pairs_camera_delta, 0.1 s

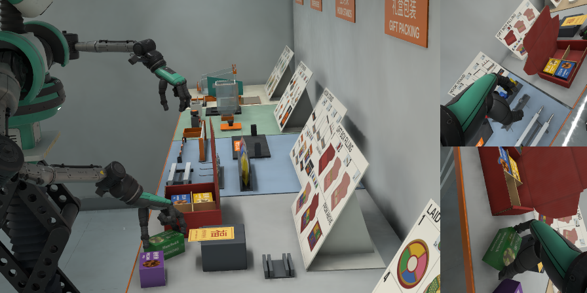R -148 239 1617, 31 95 -1, 73 -23 64, 96, tips 15 -11 123, 24 103 125, 7 105 126, -10 40 66, -21 39 59. L -152 -131 2039, 6 96 26, -90 -6 43, 45, tips 15 -17 125, 24 -77 126, 7 -77 126, -10 -41 66, -21 -39 59. Base. Camera 697, -6 -96 -26

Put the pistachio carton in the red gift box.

R: position x=+0 y=+0 z=+0 grip=-5 thumb thumb_x=+0 thumb_y=+9 thumb_z=+1 index index_x=+0 index_y=-4 index_z=+0 middle middle_x=+0 middle_y=-4 middle_z=-1 ring ring_x=+0 ring_y=+0 ring_z=+0 little little_x=+0 little_y=+0 little_z=+0 | L: position x=+0 y=+0 z=+0 grip=-1 thumb thumb_x=+0 thumb_y=+0 thumb_z=+0 ring ring_x=+0 ring_y=+0 ring_z=+0 little little_x=+0 little_y=+0 little_z=+0 | base forward=+0 left=+0 turn_left=+0.0
